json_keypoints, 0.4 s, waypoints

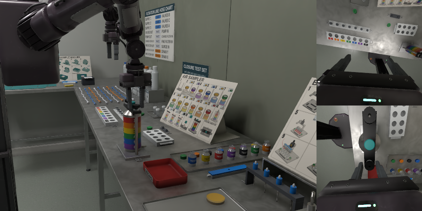R 389 -176 212, 0 0 -100, 100 0 0, 37. L 435 271 366, 0 0 -100, 0 -100 0, 110. Base. Camera 22 -1150 454, 42 88 -23, 90 -43 1
{"right": {"points": [388.7, -175.9, 331.7, 360.4, -176.1, 211.7, 417.5, -176.0, 211.8]}, "left": {"points": [435.0, 270.8, 485.8, 434.7, 205.7, 365.9, 434.7, 335.7, 365.8]}, "base": [0.0, 0.0, 0.000]}

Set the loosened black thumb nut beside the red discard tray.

{"right": {"points": [388.6, -176.5, 331.5, 370.6, -154.4, 211.5, 408.0, -197.7, 211.5]}, "left": {"points": [434.8, 270.8, 485.9, 434.6, 205.6, 366.0, 434.7, 335.6, 365.8]}, "base": [-0.2, 0.1, 0.000]}
